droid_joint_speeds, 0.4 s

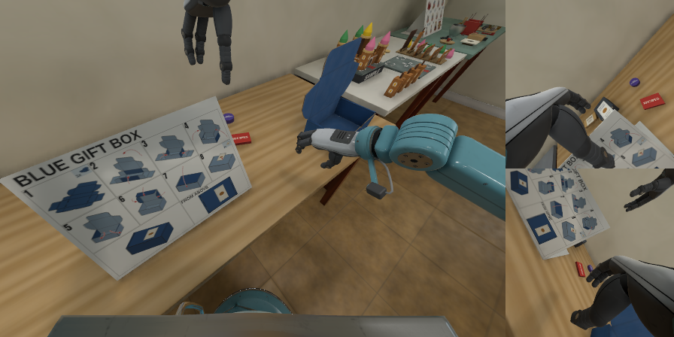R joints 54 59 -45 132 55 -56 6, 481 -161 954, 36 6 -93, 54 80 26, 60, tips 15 9 124, 21 84 125, 4 84 125. L joints 141 6 -108 79 97 -104 98, 529 83 1161, -7 12 -99, -77 -64 -2, 92, tips 15 6 124, 21 -100 125, 4 -100 125. Torso joints 253. Base. Head 0 52. Camera 165 1 1301, 62 0 -78, 0 -100 0

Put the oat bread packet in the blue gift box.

[0.00, 0.00, 0.00, 0.01, 0.00, 0.00, 0.00, 0.38, 0.000, 0.000, 0.000, 0.000, 0.000, 0.000, 0.000, 0.000, 0.000, 0.00, 0.00, 0.00, 0.01, 0.00, 0.00, 0.00, 0.05, 0.000, 0.000, 0.000, 0.000, 0.000, 0.000, 0.000, 0.000, 0.000, 0.000, -0.014, 0.230, -0.201, 0.00, 0.00]
